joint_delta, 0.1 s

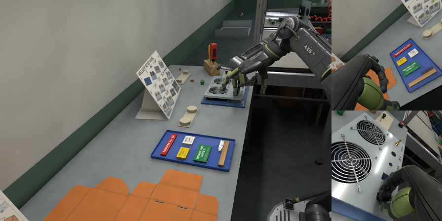R joints 91 38 -103 92 71 -108 148, 494 -283 71, 0 1 -100, -8 -100 -1, 19, tips 13 29 124, 24 63 125, 6 62 125, -10 42 56, -22 42 51. L joints 126 69 -90 123 90 -89 54, 403 266 329, -1 -1 -100, -100 1 1, 61, tips 14 -6 125, 19 -31 88, 4 -132 119, -9 -33 68, -19 -34 62. Torso joints 427. Base. Camera 373 1095 690, 33 -82 -47, -94 -34 -7

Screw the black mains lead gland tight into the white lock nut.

R503486493472530493535486t506517495i499493498m500492497r500500500l500500500 L499502500503499501501501t500500500i500500500r500500499l501500501 T501 B500500500
